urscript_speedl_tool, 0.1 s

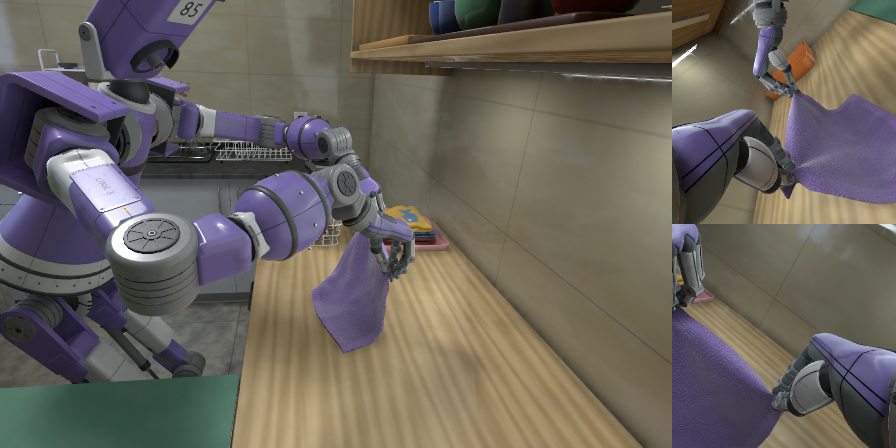R 120 364 671, 13 99 10, 95 -15 28, 0, tips 16 38 125, 22 52 126, 5 51 126, -13 47 121. L 92 357 867, 30 95 -2, -43 16 89, 0, tips 16 -39 125, 22 -53 126, 5 -52 126, -13 -47 122. Base. Camera 528, 1 38 92, 100 -4 0

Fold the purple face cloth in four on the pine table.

speedl(in_tool([0.024, -0.017, -0.139, -0.23, 0.03, 0.15]), a=5) # right
rq_move(255) # right
set_thumb([0.000, 0.000, 0.000]) # right
set_index([0.000, 0.000, 0.000]) # right
set_middle([0.000, 0.000, 0.000]) # right
set_ring([0.000, 0.000, 0.000]) # right
speedl(in_tool([-0.037, -0.015, -0.131, 0.17, -0.27, -0.08]), a=5) # left
rq_move(255) # left
set_thumb([0.000, 0.000, 0.000]) # left
set_index([0.000, 0.000, 0.000]) # left
set_middle([0.000, 0.000, 0.000]) # left
set_ring([0.000, 0.000, 0.000]) # left
set_base([0.000, 0.000, 0.00])
